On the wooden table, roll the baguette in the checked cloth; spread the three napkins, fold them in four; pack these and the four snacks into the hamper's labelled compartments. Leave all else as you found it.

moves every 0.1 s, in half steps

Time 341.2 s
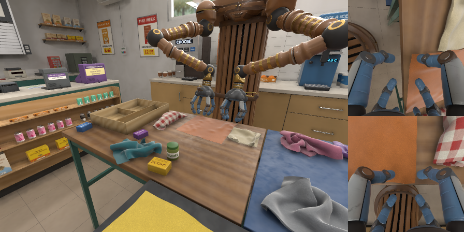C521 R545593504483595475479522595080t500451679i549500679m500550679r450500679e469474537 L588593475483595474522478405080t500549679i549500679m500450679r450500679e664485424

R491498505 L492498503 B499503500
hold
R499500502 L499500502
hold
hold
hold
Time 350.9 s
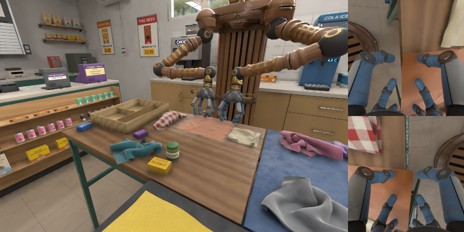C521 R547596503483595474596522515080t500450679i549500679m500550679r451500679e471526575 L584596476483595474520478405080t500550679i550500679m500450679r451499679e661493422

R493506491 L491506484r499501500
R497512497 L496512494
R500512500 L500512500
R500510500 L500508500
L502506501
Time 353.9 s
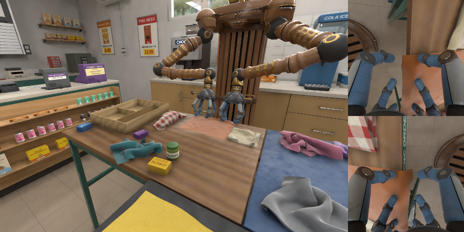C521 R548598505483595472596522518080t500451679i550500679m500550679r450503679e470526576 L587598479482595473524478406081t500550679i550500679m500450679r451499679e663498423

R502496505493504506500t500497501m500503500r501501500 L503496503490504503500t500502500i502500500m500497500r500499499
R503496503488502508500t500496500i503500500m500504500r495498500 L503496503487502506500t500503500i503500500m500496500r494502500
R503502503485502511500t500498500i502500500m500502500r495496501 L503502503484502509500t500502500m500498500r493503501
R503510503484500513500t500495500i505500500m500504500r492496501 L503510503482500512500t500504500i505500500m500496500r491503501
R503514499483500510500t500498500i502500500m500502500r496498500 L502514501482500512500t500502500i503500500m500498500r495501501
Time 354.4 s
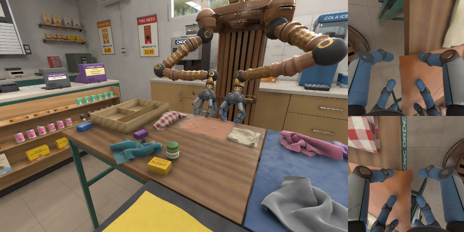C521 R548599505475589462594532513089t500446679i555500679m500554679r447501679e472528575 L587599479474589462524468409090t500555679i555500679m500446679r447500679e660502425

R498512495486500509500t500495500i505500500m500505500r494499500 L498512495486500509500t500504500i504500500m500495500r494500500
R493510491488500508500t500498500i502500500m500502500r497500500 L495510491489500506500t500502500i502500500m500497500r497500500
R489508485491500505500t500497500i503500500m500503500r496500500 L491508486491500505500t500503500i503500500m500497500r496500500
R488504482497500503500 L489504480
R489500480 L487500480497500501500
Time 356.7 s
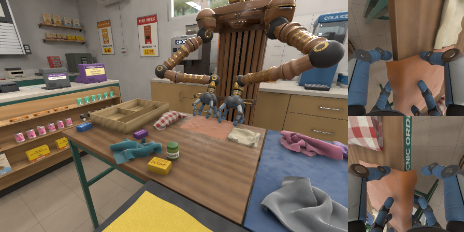C521 R548601502467580450590543508107t500436679i563500679m500563679r437500679e475530572 L583601472469583453526460412099t500560679i560500679m500441679r440500679e658504426

R506508502492500503500
R506506502495500502500t500498500i503500500m500503500
R504504501497500503500
Rt500499500r499500500
hold
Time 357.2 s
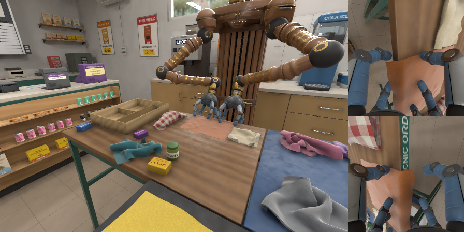C521 R549603502464576446589545506113t500434679i566500679m500566679r434500679e476532571 L583601472469583453526460412099t500560679i560500679m500441679r440500679e658504426

hold
R498498499
R497498497
R494498493
R494498489
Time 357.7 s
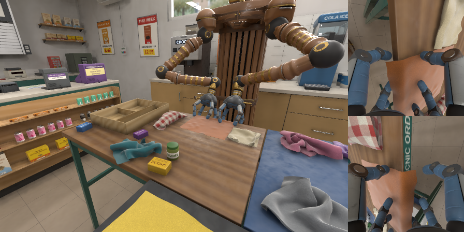C521 R547603501464577446589545506113t500434679i566500679m500566679r434500679e476531571 L583601472469583453526460412099t500560679i560500679m500441679r440500679e658504426

R492498488
R492498488e496498505
R492498488
R494498489
R495498491
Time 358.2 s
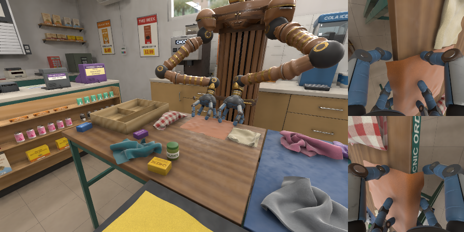C521 R545603497464577446589545506113t500434679i566500679m500566679r434500679e475530571 L583601472469583453526460412099t500560679i560500679m500441679r440500679e658504425

R498498495
hold
hold
hold
R499496502503500499500t500502500i497500500m500497500r503500500
R499494502506500496500t500506499i491500499m500491499r509500499
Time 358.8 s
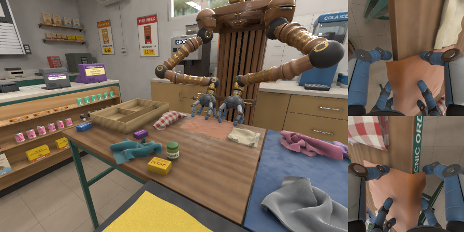C521 R545602497465577447589545506113t500434679i566500679m500566679r434500679e474530571 L583601472469583453526460412099t500560679i560500679m500441679r440500679e658504425

R501494503507500494500t500504500i496500500m500496500r504500500
R501492503509500495500t500505499i493500499m500493499r506500499
R499492502509500495500t500501500i499500500m500499500r501500500
R499494504509500495500t500502500i497500500m500496500r503500500 Lt500497500i497500500m500502500r503500500
R499492504509500495500t500507500i490500499m500490499r510500499 L500496500505500498500t500496499i494500499m500506499r506500499
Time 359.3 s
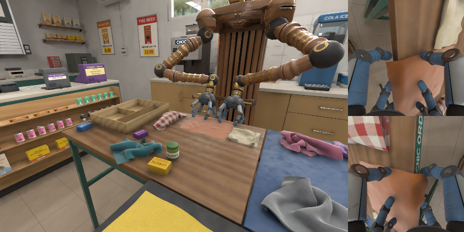C521 R545601497469583453591540510100t500440678i559500678m500559679r441500678e473528572 L583601472469583453526460412099t500559679i559500679m500441679r441500679e658504425

R499492504509500495500t500504501i496500501m500496501r504500501 L500492500509500495500t500498500i498500500m500502500r502500500
R499492502509500493500t500504501i498500501r502500501 L500490500509500493500t500499500i499500500m500501500r501500500
R500490500511500494500t500503500i496500500m500495500r504500500 L500488500511500494500t500495500i493500499m500506499r507500499
R500488500511500494500t500506499i490500498m500489498r509500498 L500488500512500492500t500493499i491500498m500509498r509500498
R502490501512500492500t500507498i489500497m500488497r511500497 L501490503512500492500t500499500i499500500m500501500r501500500e501472492
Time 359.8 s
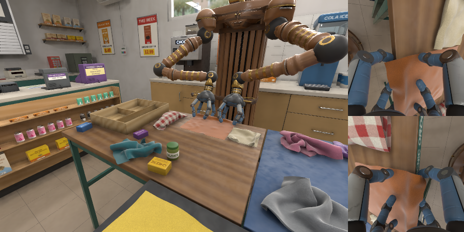C521 R544599498474589462593533513083t500447678i550500678m500550679r450500678e471526572 L583599472475589462524467409084t500552678i552499678m500448678r449500678e660498424

R500490500512500492500t500504500i499500501m500501500r502500501 L501490503511500494500t500496501i503501501m500498501r502500501e501470492
R500490500509500493500i499500500m499497500r501500501 L502490501511500494500t500498500i497500500m500503500r503500500e505474493
R499490502509500493500t500503500i495499500m499494499r504500500 L500490500512500492500t500494498i490500498m500509498r509500498
R499492502511500494500t500505499i492500498m500491498r507500498 L500492500512500492500t500497500i496500500m500503500r502500500
R499492502511500494500t500501501i501500501m500501501r500500501 L502492501511500494500t500497501i498500501m500502501r502500501
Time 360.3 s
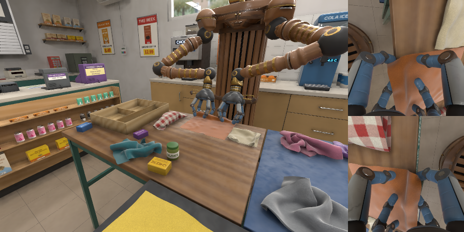C521 R545597498481594471596524516069t500454678i543500677m500543677r457500677e470524573 L583597472481594471522476406074t500547677i546500677m500454677r455500677e661491422

R499492502509500493500t500502501i503500502m500504502r501500502 L502494501509500495500i499500502m500501502r501500502
R499494502509500493500t500503501r501500502 L502494501509500495500t500496501i497500501m500503501r503500501
R500496504509500495500t500505500r504500500 L504494501509500495500t500495500i494500500m500506500r504500500
R502496505506500496500t500505500r505500500 L504494501506500496500t500495500r505500500
R501496507t500505500r505500500 L503494503505500498500t500494500i495500500m500505500r505500500
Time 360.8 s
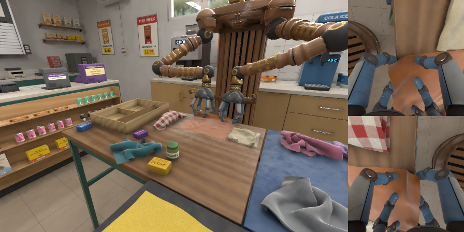C521 R545596499486597479597518518068t500459679i546500679m500546679r460500679e469523573 L584595473486597479521482404064t500542679i543500679m500457679r458500679e662488421

R501496507t500505500r505500500 L503496503t500495500i495500500m500505500r505500500
R501496507t500505500r505500500 L503496503t500495500i495500500m500505500r505500500
R502496505t500505500r505500500 L503496503t500494500i495500500m500505500r505500500
R502496505t500505500r505500500 L504496501t500495500i495500500m500505500r505500500
R501498507502500501500t500505500r505500500 L506498502t500495500i495500500m500505500r505500500
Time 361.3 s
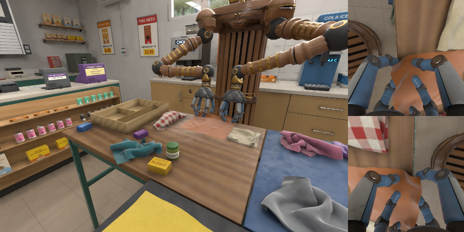C521 R545595500487597479597517518060t500467679i546500679m500546679r467500679e469523573 L584595473486597480521483404049t500533679i536500679m500464679r465500679e663487421

R501498507t500502499i494500498m500494498r505500498 L505498504t500495500i495500500m500505500r505500500
R502498505t500507497i486500496m500486496r511500495 L503498503t500495500i495500500m500505500r505500500
R501498507t500504500i495500500m500495500r504500500 L503498503t500495500i495500500m500505500r505500500
R501498507t500502501i494500501m500494501 Lt500496500i495500500m500505500r505500500
R501498507t500501502i492500502m500493502r500500503 L504500501t500495500i495500500m500505500r505500500
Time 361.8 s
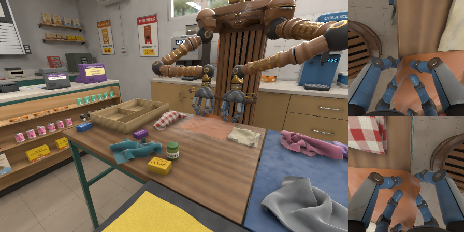C521 R545594502486597480597517518045t500473678i538500678m500538678r474500678e469523574 L585594474486597480521483404034t500525679i529500679m500472679r472500679e663487421

R501500507t500503501i489500501m500490501r503500501 L506500502t500496500i495500500m500505500r506500500
R502500505t500504500i488500500m500488500r505500500 Lt500494500i495500500m500505500r506500500
R502498505t500505500i487500500m500487500r506500500 L503498503i494500500m500505500r506500500
R501498507t500505500i493500500m500488500r505500500 L503498503t500496500i494500500m500506500r506500500
R501498507t500505500i494500500m500494500r505500500 L503500503i494500500m500506500
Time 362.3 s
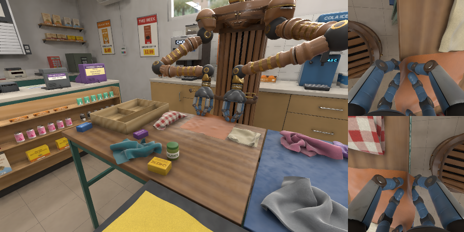C521 R545594503486597480597517518023t500479679i521500680m500522680r480500679e468523574 L586594474486597480521483404020t500518679i521500679m500479679r480500679e664487421

R501500507t500502499i496500498m500497498r503500498 L503500503t500495498i494500497m500506497r506500497
Rt500506497i489500495m500491495r510500495 L504498501t500499499i498500499m500503499r501500499
Rt500502499i496500498m500496498r503500498 Lm500501500
Rt500507497i491500495m500490495r509500495 Lt500502501
Rt500498502i503500503m500503503r497500503 Lt500498501i499500501m500501501r501500501
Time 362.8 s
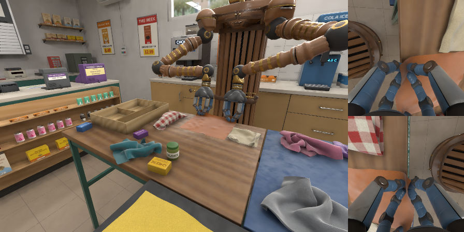C521 R545595504486597480597517518009t500485677i513500676m501514676r487499676e468523575 L586594474486597480521483404014t500516678i517500678m500483679r483500678e664487421

Rt500501502i500500503m499500503r499501503 Lt500496500i496500500m500505500r504500500
Rt500501502r500501503 Lt500495500i496500500
Rt500504500i496500500m500496500r504500500 Lt500495500i495500500m500506500r505500500
Rt500505500i494500500m500494500r505500500 Lt500495500i495500500m500506500r505500500
Rt500505500r506500500 Lt500494499i494501499m499507499r506500499
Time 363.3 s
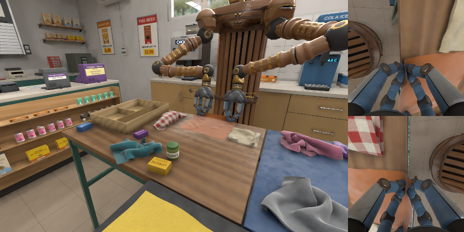C521 R545595504486597480597517518007t500487679i513501680m501514680r487499680e468523575 L586594474486597480521483404005t500512680i514499680m501487681r486500680e664487421

Rt500506499i493499499m499493499r506501499 Lt500492499i493501499m499509501r507500499
Rt500508499i490499500m499490500r509501500 Lt500491499i491501500r504499499
Rt500503498i491498500m499489499 Lt500495497m499506497r505499497
Rt500509496i488498493m499487493r512501494 Lt500487493i483502491m499518492r516498492
Rt500515492i476498487m499476487r523501488 Lt500481489i475502484m500528485r525498486
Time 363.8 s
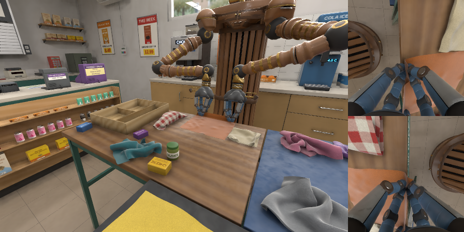C521 R545594504486597480597517518004t500488681i512502684m501511684r489498683e468523575 L586594474486597480521483404002t500511682i513498684m500490684r486501681e664487421

Rt500521488i468498481m499469481r531502482 Lt500477487i470502479m500534481r531499482
Rt500520488i466498481m499468481r531502482
Ri467498480m499468480
Lt500478487
Rr531501481 Lr529498481
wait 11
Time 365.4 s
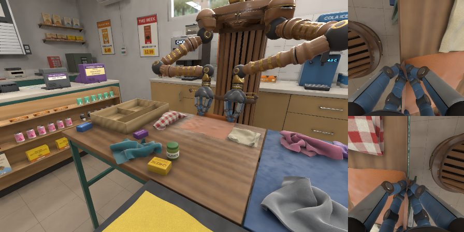C521 R545594504486597480597517518002t500490681i511502684m501512684r490499683e468523575 L586594474486597480521483404000t500510682i512497682m500491683r488502682e664487421

R498494499501500498500 L498496499
R497488497 L497490497501500498500
R496480490503500497500 L495480491503500497500
R491472486508500497500 L491472486506500496500
R487466480509500495500 L487468480509500493500
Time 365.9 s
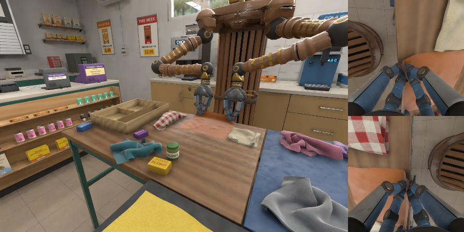C521 R544591502488598482597515519002t500490681i511502684m501512684r490499683e467521574 L585591472488598482521485403000t500510682i512497682m500491683r488502682e664482420

R484464474509500493500 L484466474510500491500
R481464471514500493500 L483464472514500493500
R480466468517500490500 L480464468516500491500
R481470467517500490500 L479468466517500490500
R479472468515500489500 L479472468518500488500
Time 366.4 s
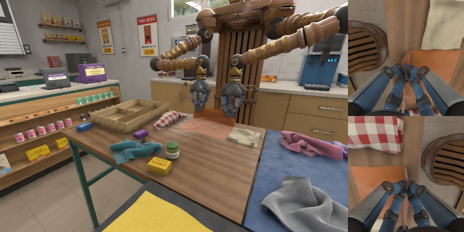C521 R539581494497600496598504520002t500490681i511502684m501512684r490499683e466515568 L580581464497600496520496402000t500510682i512498682m500491683r488502682e665471419

R479476468516500487500 L479476468518500488500
R479482468518500488500 L478482470517500490500e483488500
R482484469517500490500 L480484468517500490500e483494500
R481486471517500490500 L482486469517500490500e483502500
R480488470517500490500 L481488471518500488500
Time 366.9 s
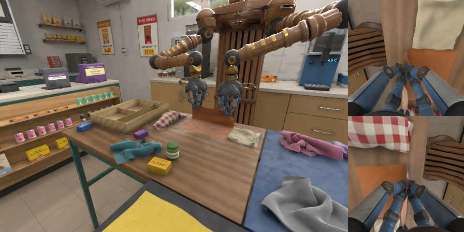C521 R533576485509599513598489519002t500490681i511502684m501511684r490499683e467511560 L574576455508599513520511403000t500510682i512498682m500491683r488503682e661467418

R480490468517500490500 L480492470518500488500
R480496468517500490500 L479496468517500490500
R480502468518500488500e512478460 L480502468517500490500
R479504466516500487500e508462454 L479504466518500488500
R476508464515500489500e515474452 L476508462516500487500
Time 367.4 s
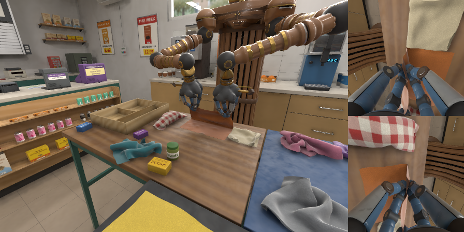C521 R528576476520593530595475516002t500490681i511502684m501511684r490498683e469506550 L568575446519593530522525406000t500510682i512498682m500491683r488503682e652473419

R476512464517502490500e524492451 L476512464515500489500
R476514464516502491500 L477514465515502489500
R477516465514500491500 L479518466514500491500
R479520466512498492500 L477520467514500491500e437534518
R481524467512500492500 L479524468512500492500e432534520
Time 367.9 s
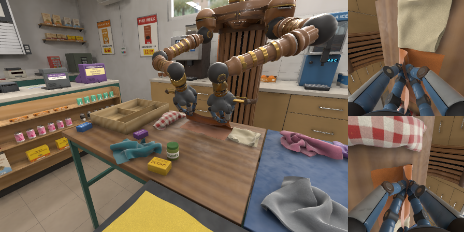C521 R522579467529586542592463511002t500490681i511502684m501511684r490498683e477505537 L562579437528586543525536410000t500510682i512498682m500491683r488503682e638482422

R480528468511500494500 L479528468510500491500e429538526
R480532470511500494500 L481532471510500491500e427542531
R483532474509500495500 L484534476509502493500e426542535
R487530480506500496500 L487532478506502496500
R491528486504500500500 L490528483503500497500
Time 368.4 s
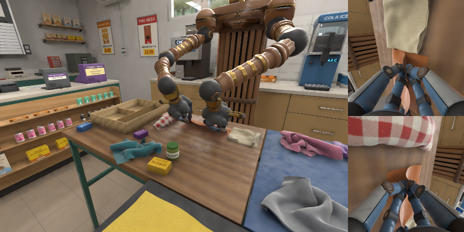C521 R516588458536578552589455506002t500490681i511502684m501511684r489498683e489506523 L556589428535578553528545415000t500510682i512498682m500491683r488503682e621492430

R495520491502498501500 L493520491501500498500
R497512497500498500500 L499512497
R498504499 L500504500498500499500
hold
hold
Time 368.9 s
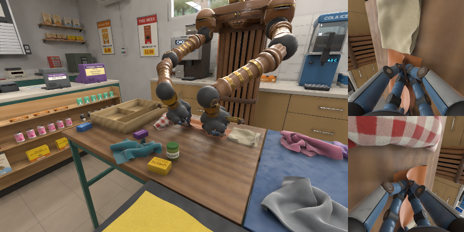C521 R515592456536577553589454506002t500490681i511502684m501511684r489498683e493507519 L555592427536577553529545416000t500510682i512498682m500491683r488503682e616495433

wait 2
Li471502481
Rt500517490i473498484m499474484r526502484 Lt500482489i476502484m500527485r524497485
R502498501t500505495i489498491m499490491r510502491 L500498500t500494494i490502492m500506495r511497492
R500500500499500502500t500503498i496498495m499496495r504502495 L500498500499500502500t500496496i494502496m500499498r506497496
R500500500t500496498i503498495m499503495r496501496 L500498500t500503497i501502497m500495495r499497497
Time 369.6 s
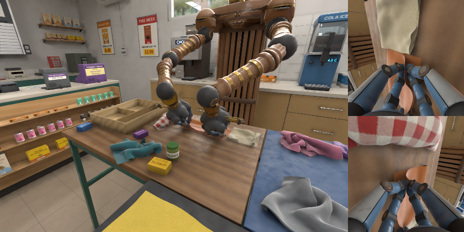C521 R514592456535577553589455507004t500489680i512502682m500513682r488499682e494507519 L555592426535577553529545416002t500511680i513498681m500489683r487502681e616495433

R500498500497500501500t500500499i499497495m500498496r501501496 L500498500497500501500t500500498i497503497m500499494r503498497
R500498500497500503500t500494499i504497496m500503496r496501496 L500498500497500501500t500505498i503503497m500495493r497498497
R498498499497500503500t500496500i502497497m500502498r498501497 L500498500497500503500t500503499i501502498m500497496r499498498
R498498499495500502500t500490499i508498497m500508498r491501497 L498498499494500504500t500509499i507502498m500491497r492498498
R498498499492500503500t500495500i505500501m500505501r495500501 L500498500492500503500t500506500i506500500m500495501r494500500
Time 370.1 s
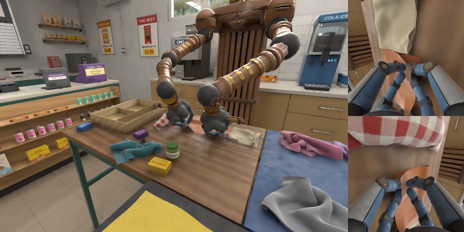C521 R514592455534579551590457508014t500483678i516499676m500516677r484500676e492507520 L554592425534579551528543414014t500517678i515501677m500483675r485499677e618494432

R499498502491500505500t500493500i509501502m500509502r491500502 L500498500491500505500t500509501i510499501m500492503r490501501
R500498500491502505500t500495501i506501503 L498496499491500507500t500505501i507499502m500495504r493501502
R498498499491500507500t500491500i510501501m500510501r490500501 L499496497491500507500t500509500i510499501m500491502r490501501
R497498497489500506500t500497501i504500501m500504501r497500501 L499498497491500507500t500503500i504500501m500496501r496500501e507488494
R499498497488500508500t500494500i507500500m500507500r493500500 L500500496488500508500t500507500i508500500m500492500r492500500
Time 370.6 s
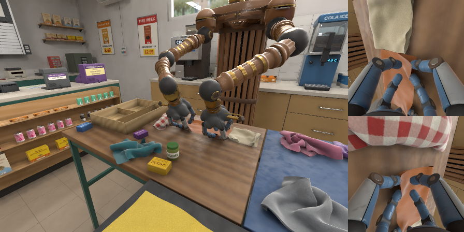C521 R513592453529585543592463511036t500472679i528500678m500528679r472500678e487506525 L554592424529585544525537411036t500528678i528500679m500472679r472500678e623490429

R497500497486500509500t500497500i503500500m500503500r497500500e484492513 L496500494486500509500t500503500i504500500m500496500r496500500
R496500494483500510500t500492500i508500500m500508500r492500500 L496500494482500512500t500507500i508500500m500492500r492500500
R493500491480502511500t500498500i503500500m500503500r497500500 L495500491480500513500t500503500i503500500m500497500r497500500
R494500489478500513500t500494500i507500500m500507500r493500500 L494500489480500513500t500507500i507500500m500493500r493500500
R490500487480500513500t500497500i503500500m500503500r497500500 L490500487481500514500t500503500i503500500m500497500r497500500
